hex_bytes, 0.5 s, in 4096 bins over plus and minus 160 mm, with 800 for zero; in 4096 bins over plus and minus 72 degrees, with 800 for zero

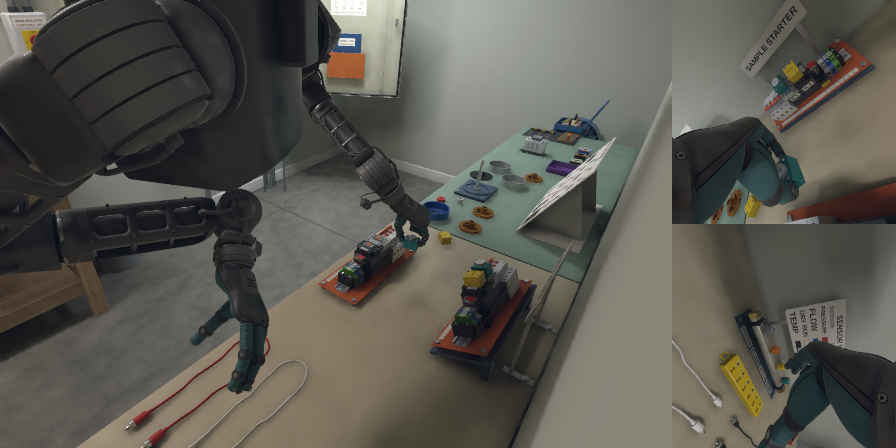R -163 473 392, -47 72 -51, 76 4 -64, 96, tips 15 -12 123, 21 106 124, 4 106 125, -13 107 122. L 216 573 875, 11 97 23, -91 1 41, 20, tips 16 -22 124, 17 -69 125, 6 -45 63, -10 -43 56. Base. Camera 687, 1 51 86, 100 -2 0

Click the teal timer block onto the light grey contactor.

8008008008008008000008008008008008008008008008008008008007F09A972E81980087DF4B800800800800800800800800800800800800800800800
